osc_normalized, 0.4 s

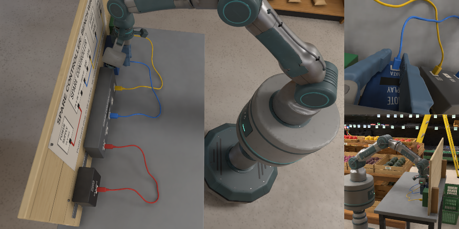R 695 -133 929, 0 18 -98, -2 98 18, 25. Base. Camera 548 491 1801, -5 -43 -90, -99 -6 8

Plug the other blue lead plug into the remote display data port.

[-0.004, 0.000, 0.059, 0.000, 0.000, 0.000, 0.38, 0.000, 0.000, 0.000]
